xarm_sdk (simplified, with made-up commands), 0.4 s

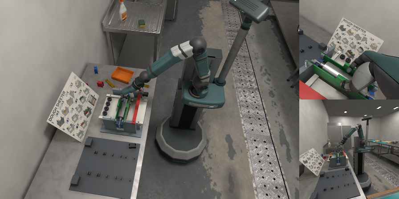R 257 -489 213, 26 -1 -96, 0 -100 1, 16, tips 15 25 124, 15 69 125, 6 44 74. Base. Camera 1018 -256 1305, -59 -6 -80, -13 99 2
arm.set_servo_cartesian([256.8, -488.5, 212.6, 179.5, -15.3, 0.0])
arm.set_gripper_position(144)
arm.move_thumb(15.3, 24.9, 124.0)
arm.move_index(15.3, 68.6, 125.2)
arm.move_middle(6.2, 43.7, 74.4)
base.move(0.0, 0.0, 0.0)

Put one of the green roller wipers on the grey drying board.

arm.set_servo_cartesian([247.9, -489.3, 183.9, 179.6, -14.6, -0.1])
arm.set_gripper_position(90)
arm.move_thumb(15.3, 28.9, 124.0)
arm.move_index(15.3, 64.6, 125.2)
arm.move_middle(6.2, 43.7, 74.6)
